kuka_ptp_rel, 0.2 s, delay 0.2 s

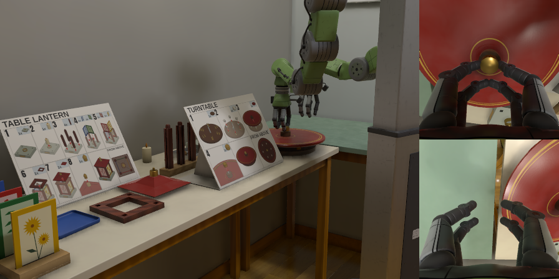R joints 0 6 37 59 134 128 23, 548 -197 131, 0 0 -100, -37 93 0, 42, tips 18 -29 147, 18 29 147, -18 29 146, -18 -29 146. L joints -24 13 16 72 136 125 102, 501 8 98, 0 0 -100, -53 85 0, 25, tips 19 21 146, 18 -20 146, -18 -5 141, -18 5 141. Torso joints 835. Base. Camera -1043 1349 514, 83 -52 -22, -53 -85 -2

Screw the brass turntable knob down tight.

R: PTP_REL {A1 -0.01, A2 -0.05, A3 0.03, A4 0.04, A5 -0.02, A6 0.03, A7 -0.01}
R: GRIP(42.2)
L: PTP_REL {A1 -0.95, A2 -0.77, A3 1.95, A4 -1.40, A5 0.35, A6 -0.85, A7 -23.18}
L: GRIP(9.7)
